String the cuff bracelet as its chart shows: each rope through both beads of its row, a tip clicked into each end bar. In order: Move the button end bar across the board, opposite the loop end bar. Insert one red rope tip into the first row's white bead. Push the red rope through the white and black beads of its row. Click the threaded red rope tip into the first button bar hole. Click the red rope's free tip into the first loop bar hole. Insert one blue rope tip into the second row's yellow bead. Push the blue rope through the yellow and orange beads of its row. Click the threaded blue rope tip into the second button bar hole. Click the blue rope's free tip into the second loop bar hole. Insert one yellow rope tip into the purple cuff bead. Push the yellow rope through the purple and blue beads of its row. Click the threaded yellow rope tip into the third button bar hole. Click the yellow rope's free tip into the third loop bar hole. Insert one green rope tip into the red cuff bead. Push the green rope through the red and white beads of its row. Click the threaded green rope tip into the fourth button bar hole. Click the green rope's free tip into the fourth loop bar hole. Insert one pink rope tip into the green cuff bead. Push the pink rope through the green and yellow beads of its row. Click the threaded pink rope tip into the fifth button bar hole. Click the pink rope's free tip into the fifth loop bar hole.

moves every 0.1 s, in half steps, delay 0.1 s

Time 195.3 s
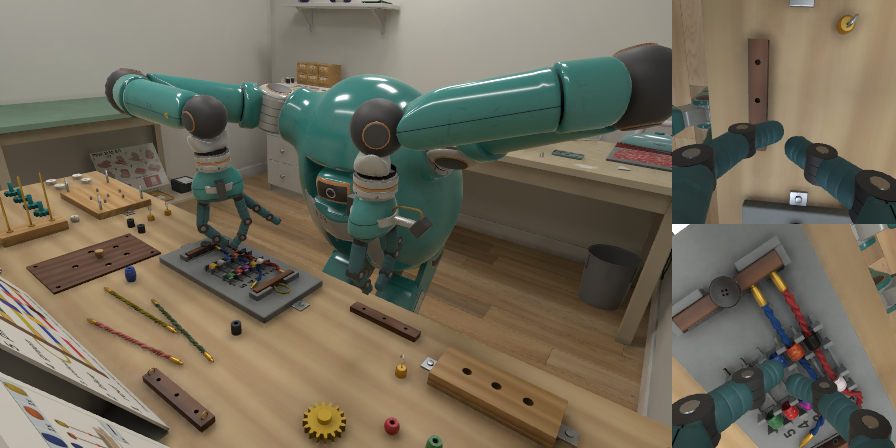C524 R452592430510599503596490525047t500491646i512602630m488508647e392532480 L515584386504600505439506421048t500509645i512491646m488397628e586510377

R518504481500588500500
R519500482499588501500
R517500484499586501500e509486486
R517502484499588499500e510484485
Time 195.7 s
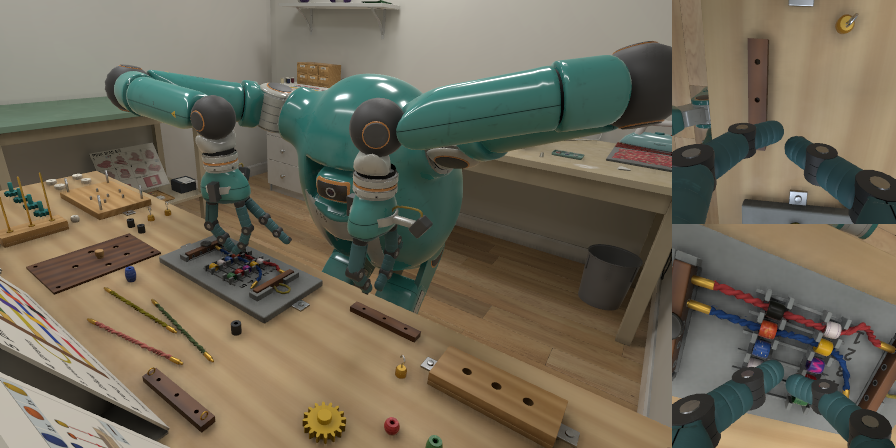C524 R456592426509600497592491461047t500491646i512602630m488508647e394530477 L515584386504600505439506421048t500509645i512491646m488397628e586510377

R519502482499588499500
R519500482500588500500
R518500481500588500500
R517500484499588501500
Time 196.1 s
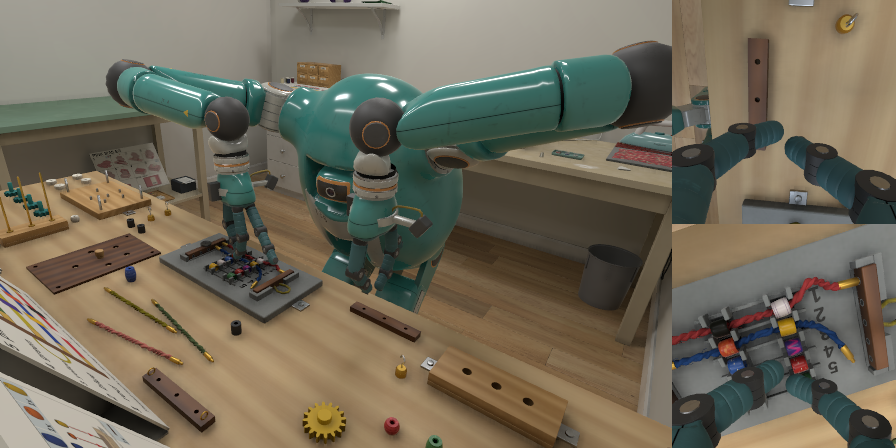C524 R460593422505600492548490413047t500491646i512602630m488508647e397528472 L515584386504600505439506421048t500509645i512491646m488397628e586510377

R515500486499586501500e519484477
R515500486500588500500e525480474
R516502485499588499500
R516502485499588499500
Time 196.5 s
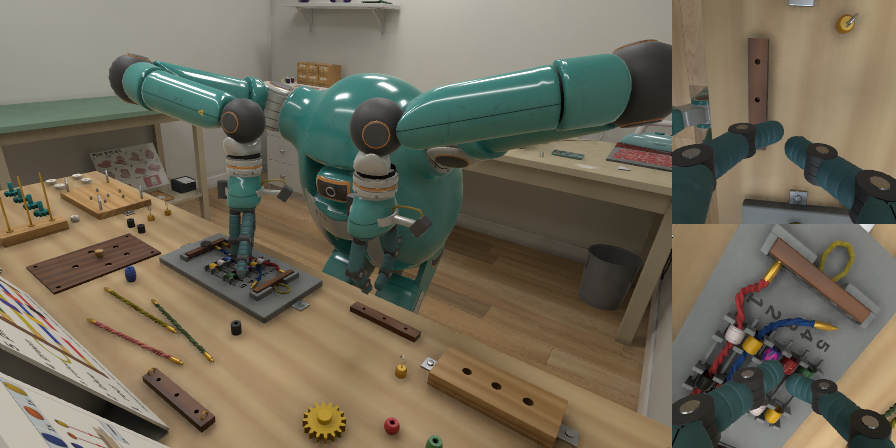C524 R463593419498600490485490402047t500491646i512602630m488508647e403525466 L515584386504600505439507421048t500509645i512491646m488397628e586510377

R515500483499586501500
R515502483499588501500e533488468
R516502485500582500500e530484474
R510500490500550500500e520490484
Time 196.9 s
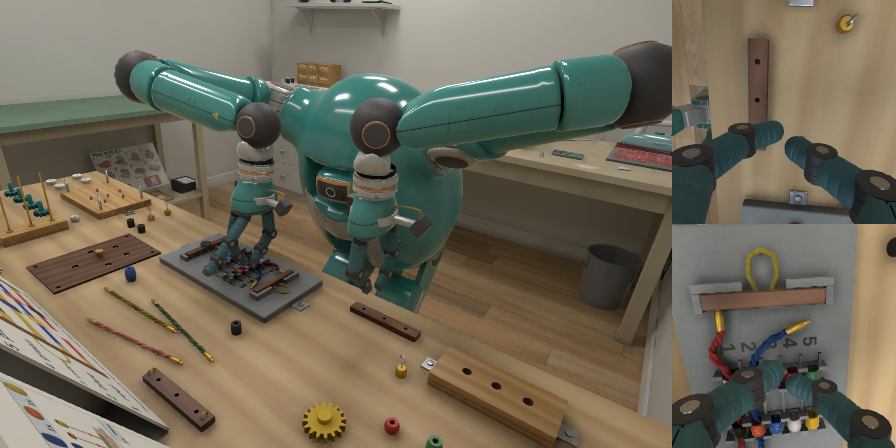C524 R467593415492599493429490430047t500491646i512602630m488508647e409522460 L515584386504600505439506421048t500509645i512491646m488397628e586510377

Re504498496
R500498500
R500500500500500500500
hold
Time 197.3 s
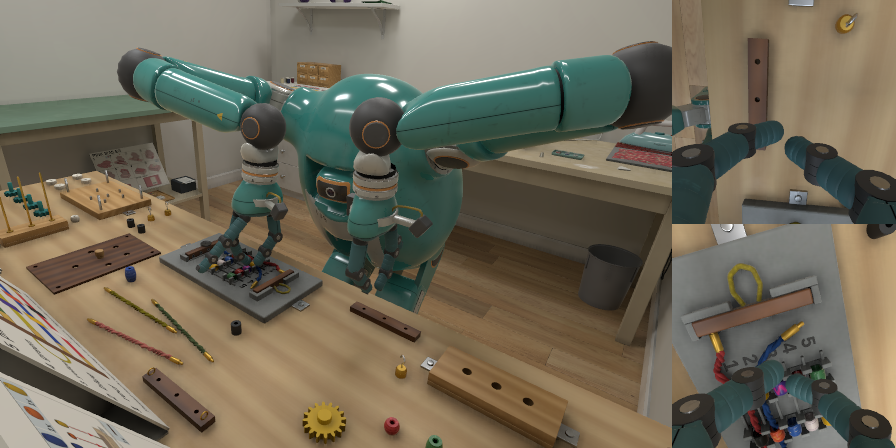C524 R467593415491599494424490436047t500491646i512602630m488508647e410522459 L515584386504600505439506421048t500509645i512491646m488397628e586510377

R503502497500502500500
R509516483499508499500
R515532472499516499500
R512532478499514499500
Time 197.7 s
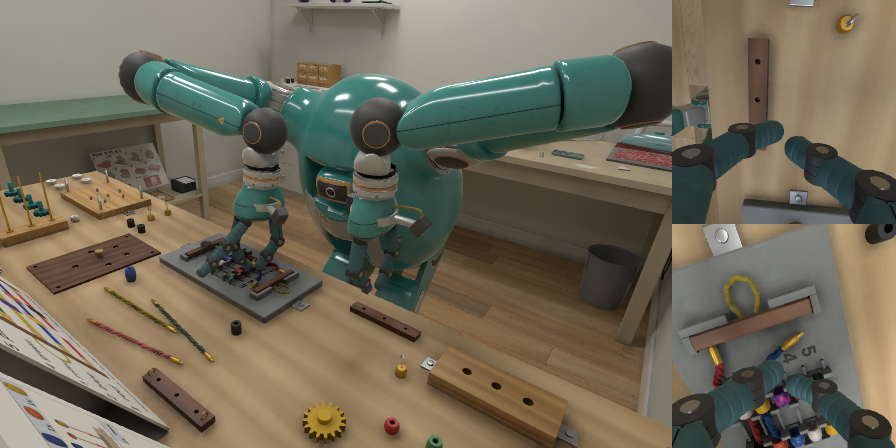C524 R469596412492599494420490441047t500491646i512602630m488508647e412524456 L515584386504600505439506421048t500509645i512491646m488397628e586510377

R506522489
R502516496
R500512500
R500508500
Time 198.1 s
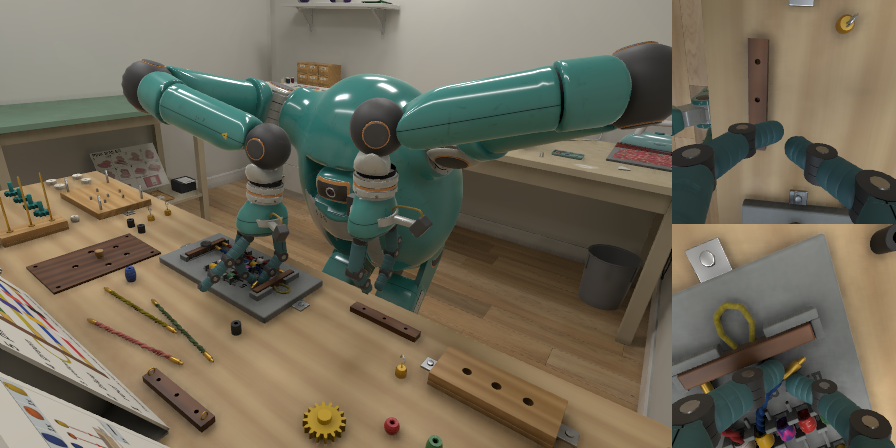C524 R470600410492599494418490443046t500492645i512602630m488508647e413527455 L515584386504600505439506421048t500509645i512491646m488397628e586510377

Rt500500499
Rt500500499
Rt500501499
Rt500501499
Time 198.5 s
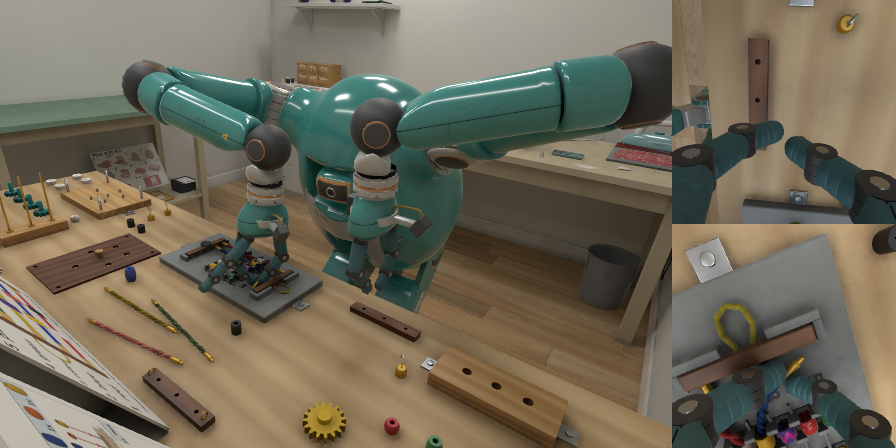C524 R470600410492599494418490443045t500493643i512602630m488508646e413527454 L515584386504600505439506421048t500509645i512491646m488397628e586510377

hold
Rt500502500
Rt500502500m500501501
Rt500508497m500494497
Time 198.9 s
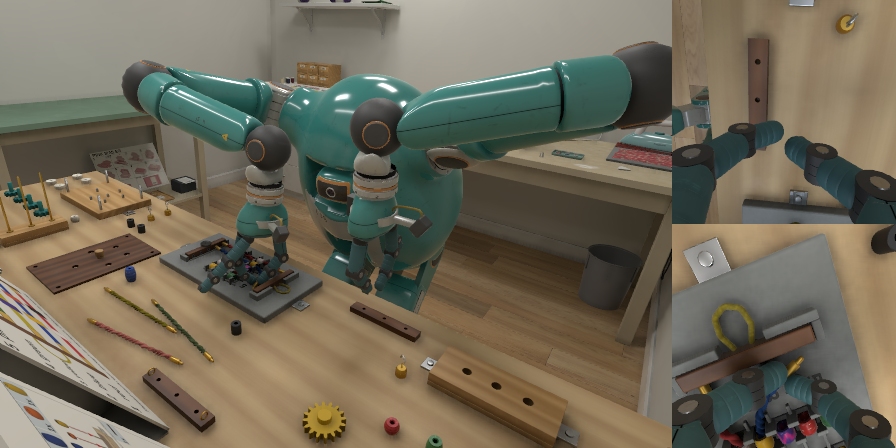C524 R470600410492599494418490443044t500494643i512602630m488508646e413527454 L515584386504600505439506421048t500509645i512491646m488397628e586510377

Rt500511494m500490494
R500504500500500500500t500514491m500487492
Rt500513491m500485491
Rt500513491m500482490
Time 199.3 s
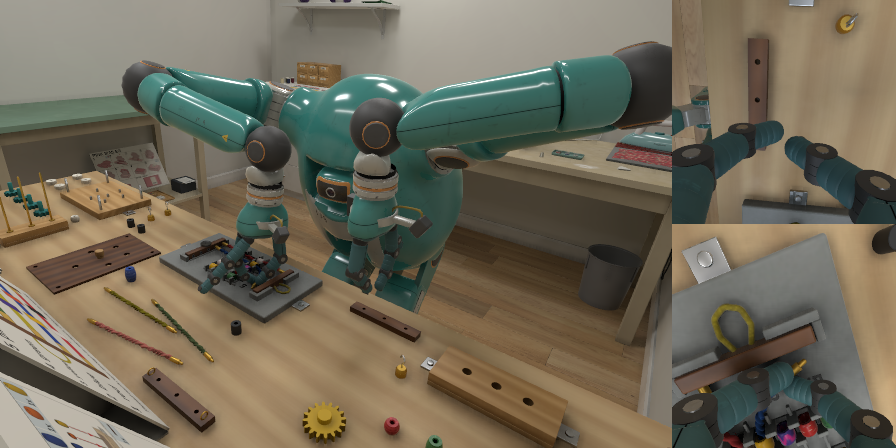C524 R470601410492599494418490443039t500498641i512602630m488507644e413527454 L515584386504600505439506421048t500509645i512491646m488397628e586510377

Rm500481489
Rt500513491
hold
hold
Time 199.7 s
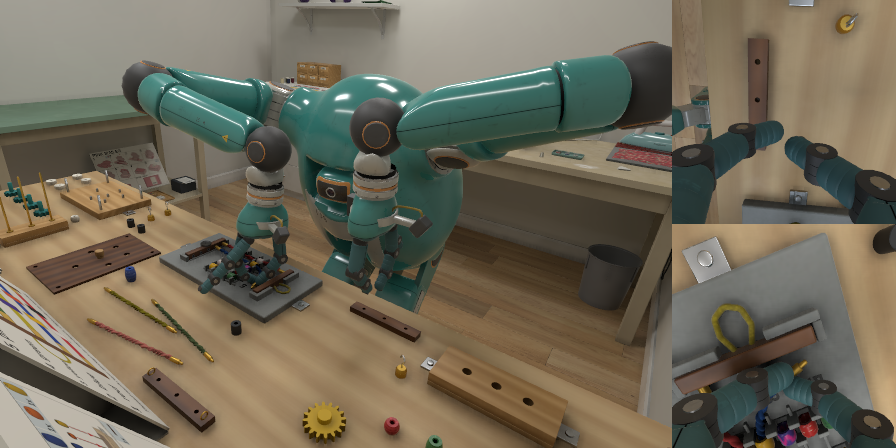C524 R470601410492599494418490443039t500498641i512602630m488506644e413527454 L515584386504600505439506421048t500509645i512491646m488397628e586510377

hold
R500496506500480500500
R502492511500458500500
R502494511500448500500
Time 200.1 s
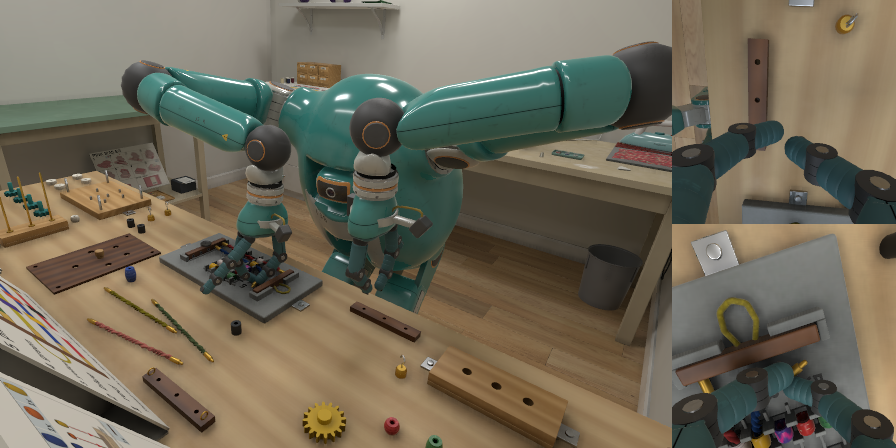C524 R470600411493599492428490432039t500498641i512602630m488506644e412527455 L515584386504600505439506421048t500509645i512491646m488397628e586510377

R504498510500446500500
R505500511500444500500
R505500511500444500500e491496508
R502498511500446500500
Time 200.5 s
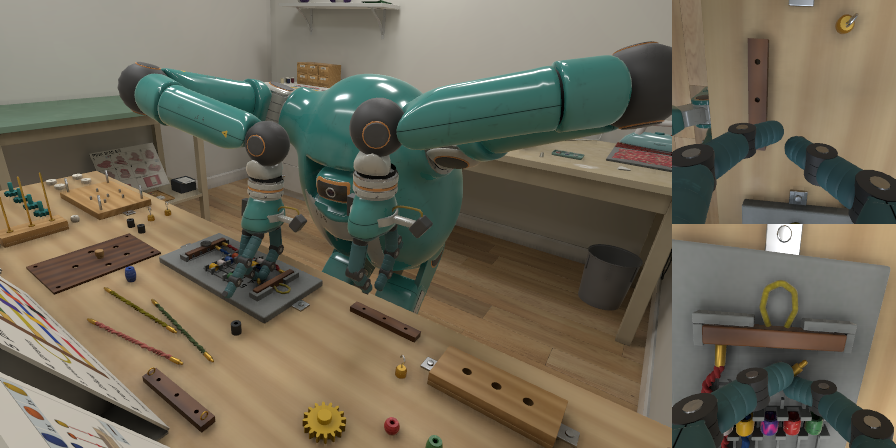C524 R471600414496599490462489408039t500498641i512602630m488506644e410527457 L515584386504600505439506421048t500509645i512491646m488397628e586510377

R502498511500446500500
R502500511501446501500
R504500510500448500500
R504500510500448500500
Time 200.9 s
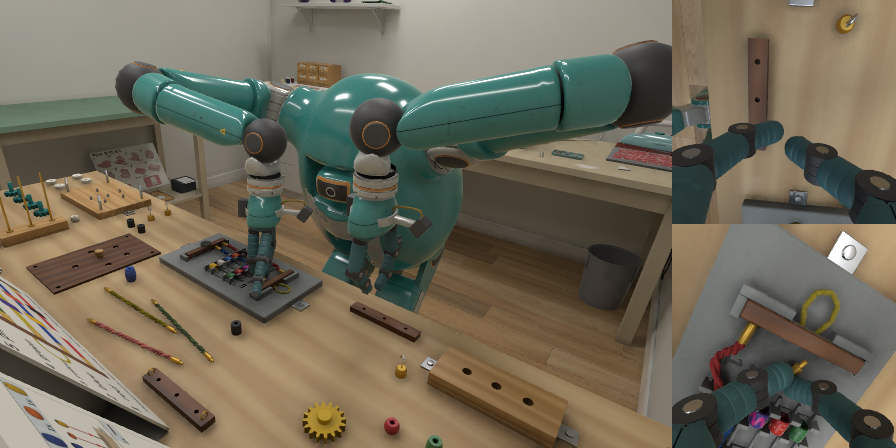C524 R472599416500599489501489401039t500498641i512602630m488506644e407528459 L515584386504600505439506421048t500509645i512491646m488397628e586510377

R504500510500450500500
R508500512500462500500
R510502513500480500500
R510502513500502500500
